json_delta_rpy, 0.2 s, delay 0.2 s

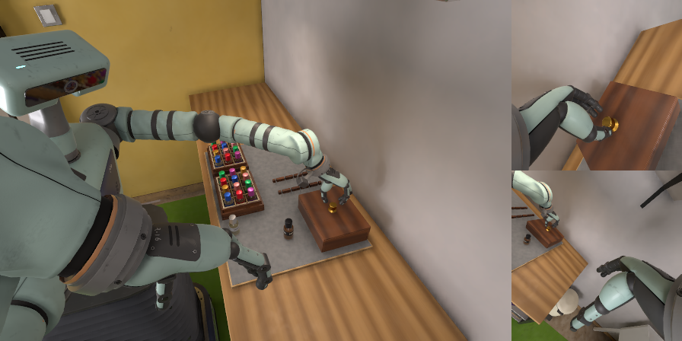R 336 -409 419, 0 0 -100, 100 0 0, 81, tips 13 -10 103, 18 89 104, 3 90 105. L 680 -89 114, 0 0 -100, -94 35 0, 29, tips 12 -18 105, 18 -60 106, 3 -60 105. Base. Camera 361 -557 685, 16 75 -64, 96 -27 -7

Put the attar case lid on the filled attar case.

{"left": {"position": {"x": -0.3, "y": 0.7, "z": -10.7}, "grip": 0.41}}
